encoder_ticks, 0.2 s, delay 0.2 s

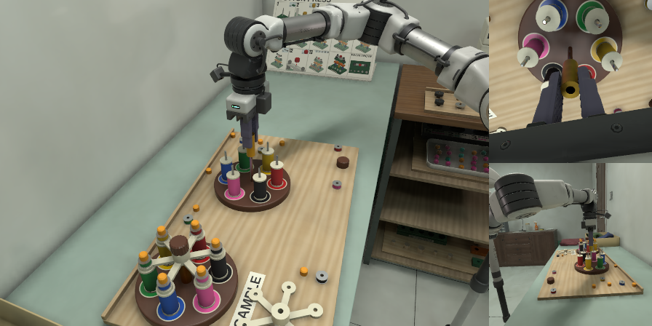R joints 37 101 -83 101 -78 95 -114, 722 128 145, 1 0 -100, 0 -100 0, 18. Torso joints 524. Base. Camera 406 742 576, 39 -71 -58, -89 -45 -5
2469,3200,1108,3201,1164,3126,747,18,524,0,0,2048

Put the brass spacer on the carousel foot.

2473,3160,1058,3225,1116,3083,756,0,523,0,0,2048
